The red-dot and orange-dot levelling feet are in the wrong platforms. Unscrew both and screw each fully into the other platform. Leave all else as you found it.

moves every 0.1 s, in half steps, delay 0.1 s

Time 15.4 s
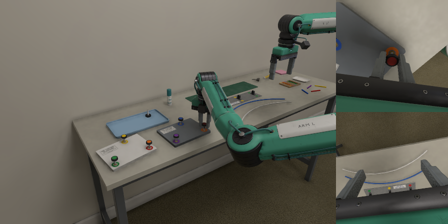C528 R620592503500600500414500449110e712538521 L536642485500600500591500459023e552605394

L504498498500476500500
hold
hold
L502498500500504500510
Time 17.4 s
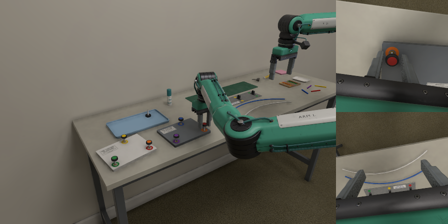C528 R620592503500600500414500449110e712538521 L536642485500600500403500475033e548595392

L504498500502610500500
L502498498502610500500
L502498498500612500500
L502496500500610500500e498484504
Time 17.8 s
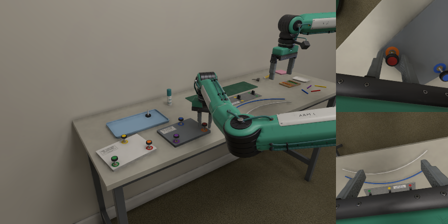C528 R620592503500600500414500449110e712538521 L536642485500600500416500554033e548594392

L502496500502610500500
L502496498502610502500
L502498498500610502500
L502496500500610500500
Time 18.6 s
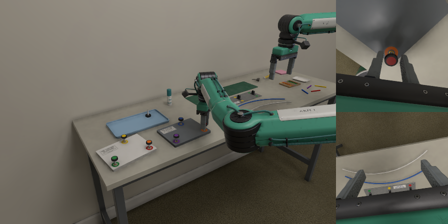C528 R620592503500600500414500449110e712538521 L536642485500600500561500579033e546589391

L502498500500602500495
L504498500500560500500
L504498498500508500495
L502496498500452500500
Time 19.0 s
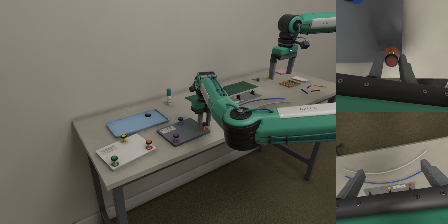C528 R620592503500600500414500449110e712538521 L536642485500600500594500534028e546588391

L502496498500412500495
L502496500500394500500e503506506
L504496500500390500495
L504496498500388500500
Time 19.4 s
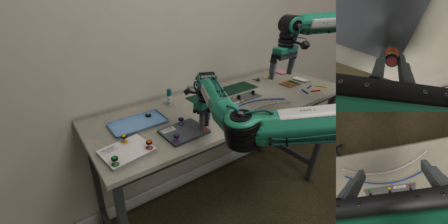C528 R620592503500600500414500449110e712538521 L536642485500600500563500577023e547589391

L502496498500390500500
L502496498498390500500e503506510
L502496500498388500500
L502496500500390500500
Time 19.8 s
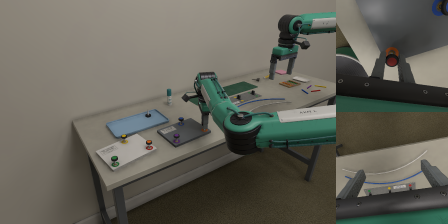C528 R620592503500600500414500449110e712538521 L536642485500600500486500599023e547591391

L502498498498390500500
L502496498498388500500e503504508
L502496498498388500500
L502496498500390500500
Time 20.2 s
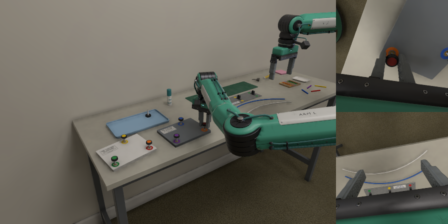C528 R620592503500600500414500449110e712538521 L536642485500600500417500556023e547593392

L502498498500390500500
L502496498500390500500
L504496500500388500500
L504496500500388500500e505510509
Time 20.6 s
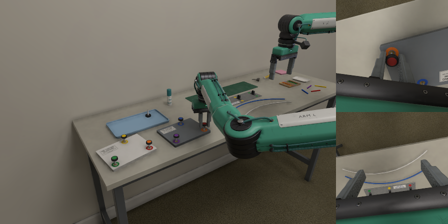C528 R620592503500600500414500449110e712538521 L536642485500600500403500477023e548596392

L504496500500390500500
L502496498500390500500
L502496498500390500500
L502496498500388500500e505510509
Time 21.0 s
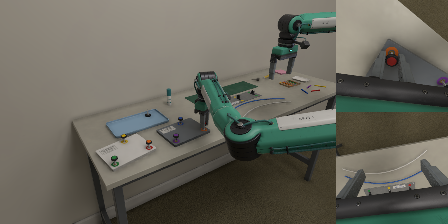C528 R620592503500600500414500449110e712538521 L536642485500600500451500413023e549598392

L502498498500390500500
L502496498500390500500
L502496498500390500500
L504496500500390500500
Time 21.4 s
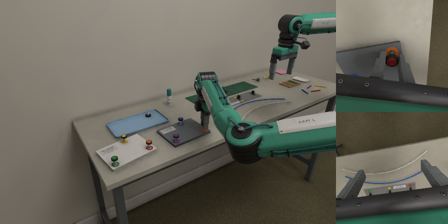C528 R620592503500600500414500449110e712538521 L536642485500600500541500409023e551602393

L504496500500390500500e507512511
L504496498500390500500
L502496498500396500500
L502498500500436500500
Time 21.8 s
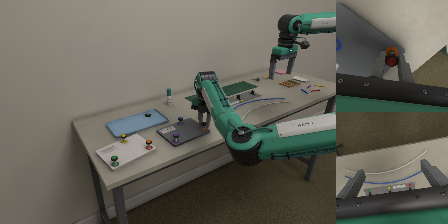C528 R620592503500600500414500449110e712538521 L536642485500600500595500468023e552606394

L502498500500478500500
hold
hold
L502498498500504500510
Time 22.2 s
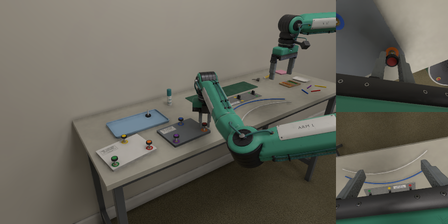C528 R620592503500600500414500449110e712538521 L536642485500600500599500486023e553606394

L502498498500514500500
L502496498500550500500
L504496498500590500500e492480499
L504496498500608500500
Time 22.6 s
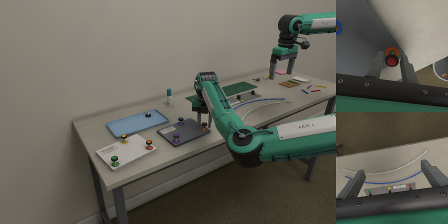C528 R620592503500600500414500449110e712538521 L536642485500600500592500461033e552604394

L502496498500610500500
L502498498500610500500
L502496500500610500500
L502496500500610500500
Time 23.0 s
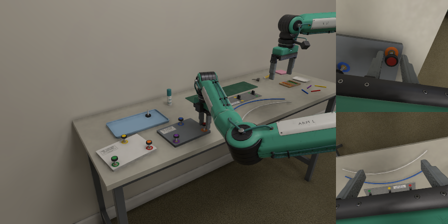C528 R620592503500600500414500449110e712538521 L536642484500600500543500410033e550602393

L502498500500610500500e494480499
L502498498500610500500
L502496498500610498500
L504496498500610500500
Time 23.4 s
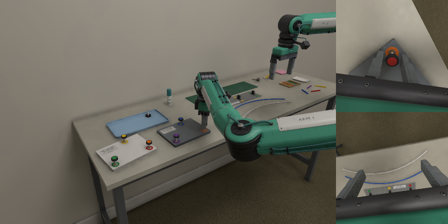C528 R620592503500600500414500449110e712538521 L536642485500600500453500412033e549597392

L504496500500610500500
L502498500500610500500
L502498498500610500500e498488504
L502496498502610500500
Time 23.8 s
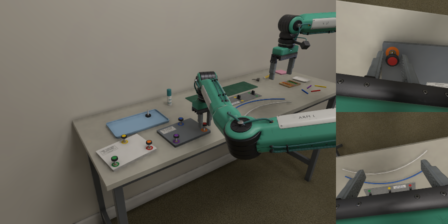C528 R620592503500600500414500449110e712538521 L536642485500600500407500464033e548596392

L502496500502610500500
L502498500500612500500
L502498498500610500500e497486506
L504498498500610500500
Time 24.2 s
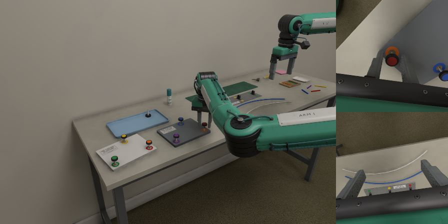C528 R620592503500600500414500449110e712538521 L536642485500600500411500545033e548594392

L502496498502610500500
L502496500502610500500
L502496500500610502500
L504498500500610502500e499490506
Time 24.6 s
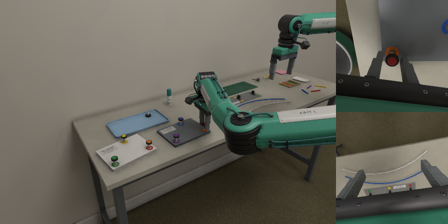C528 R620592503500600500414500449110e712538521 L536642485500600500482500598033e547591392

L504498498502612500500
L502496498502610500500
L502496498500610500500
L502496500500610500500e499490506
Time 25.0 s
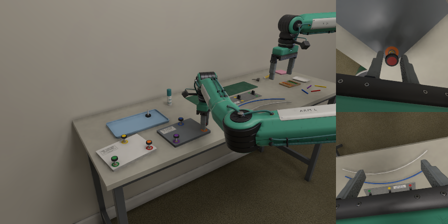C528 R620592503500600500414500449110e712538521 L536642485500600500552500585033e547590391

L502498500500602500495
L502498498500562500500
L504498498500510500495
L502496498500452500500
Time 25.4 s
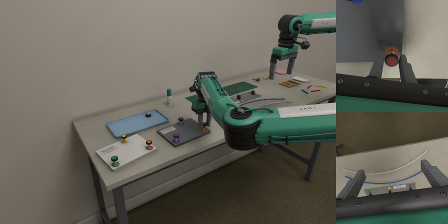C528 R620592503500600500414500449110e712538521 L536642485500600500594500534028e546588391

L502496500500410500495
L502496500500392500500
L504496498500390500495e501502506
L502496498500390502500
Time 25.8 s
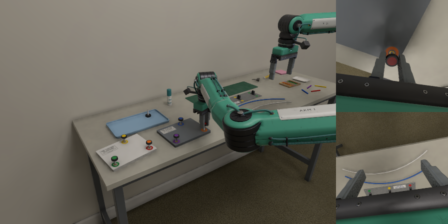C528 R620592503500600500414500449110e712538521 L536642485500600500554500584024e547589391

L502496498500388500500
L502496500500390500500
L502496500498390500500
L504496498498388500500
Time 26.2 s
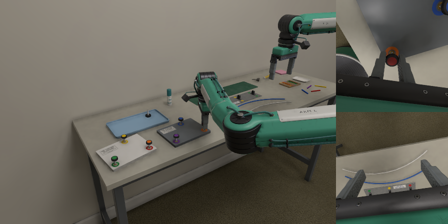C528 R620592503500600500414500449110e712538521 L536642485500600500485500599024e547591391

L504496498498388500500e503504506
L502496498500390500500
L502496498500390500500
L502496498498390500500
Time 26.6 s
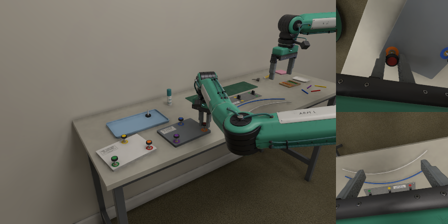C528 R620592503500600500414500449110e712538521 L536642485500600500412500547024e547593391

L502496498498390500500
L502496500500390500500
L504496500500390500500
L504496498500390500500e503506506
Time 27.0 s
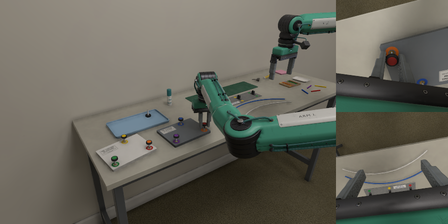C528 R620592503500600500414500449110e712538521 L536642485500600500403500477024e548595392

L504496498500390500500
L502496498500390500500
L502496500500390500500
L502496500500390500500
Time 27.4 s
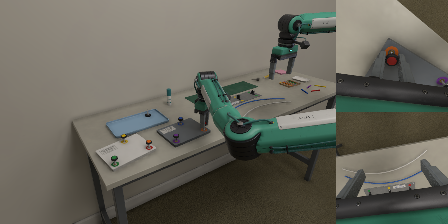C528 R620592503500600500414500449110e712538521 L536642485500600500451500413024e549598392

L502496498500388500500
L504498498500388500500e505510507
L504496498500390500500
L504496500500390500500
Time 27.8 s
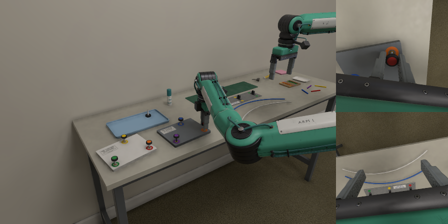C528 R620592503500600500414500449110e712538521 L536642485500600500531500405024e550601393

L502496500500390500500
L502496498500390500500
L502496498500398500500e507514509
L504496498500436500500
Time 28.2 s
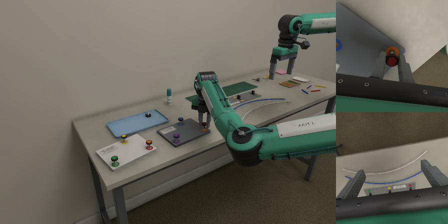C528 R620592503500600500414500449110e712538521 L536642485500600500591500458024e552605394

L504496498500476500500
hold
L502496500
hold
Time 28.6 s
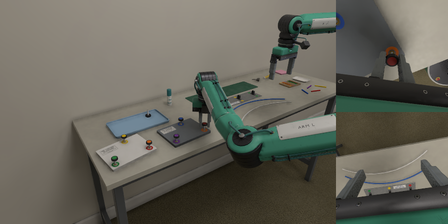C528 R620592503500600500414500449110e712538521 L536642485500600500599500486024e552605394

L502496500500502500510
L502496498500504500500
L502498498500514500500
L504498498500552500500
L504498500500590500500
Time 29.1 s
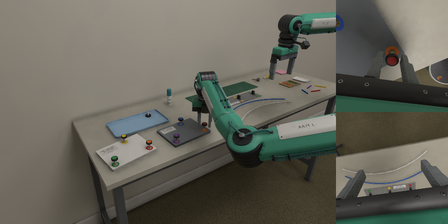C528 R620592503500600500414500449110e712538521 L536642485500600500598500482034e552605394

L502496500500606500500e494480501
L502496500500610500500
L502496498500610500500
L502498498502610500500
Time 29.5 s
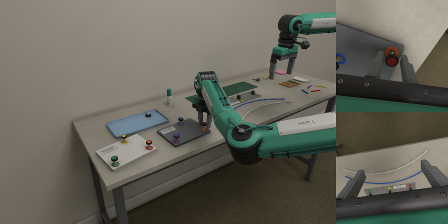C528 R620592503500600500414500449110e712538521 L536642485500600500560500420034e551602394

L502498498502610500500
L502498498500610500500e494482501
L502496500500612500500
L502496500500612500500
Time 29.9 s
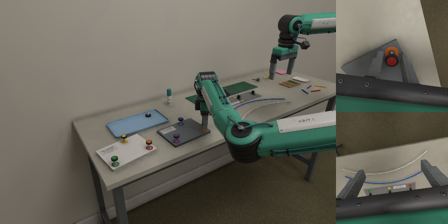C528 R620592503500600500414500449110e712538521 L536642485500600500483500402034e549599393

L502496498500610500500
L502498498500610500500
L502498498502610500500e496486502
L504498500502610500500
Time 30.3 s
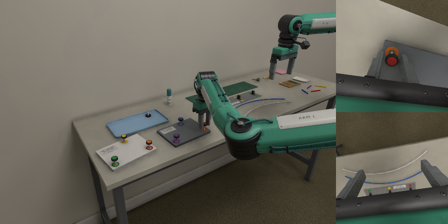C528 R620592503500600500414500449110e712538521 L536642485500600500416500446034e549596392

L504496500500610500500
L502496498500612502500
L502496498500612500500
L502496498500610500500e498486504
